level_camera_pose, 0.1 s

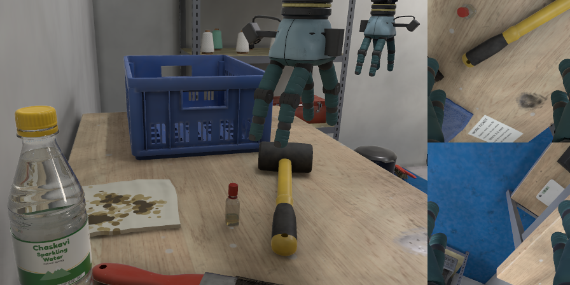R 435 141 1061, 0 100 0, -67 0 -74, 112, tips 19 -66 131, 19 66 131, -19 66 131, -19 -66 131. L 112 141 503, 0 100 0, 67 0 74, 112, tips 19 66 131, 19 -66 131, -19 -66 131, -19 66 131. Camera 296, 0 32 95, 100 -2 0
R609535515500600500433500426112t500500500i500500500m500500500r500500500 L528535376500600500567500574112t500500500i500500500m500500500r500500500

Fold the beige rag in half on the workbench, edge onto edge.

R609542516500600500433500426112 L528542376500600500567500574112
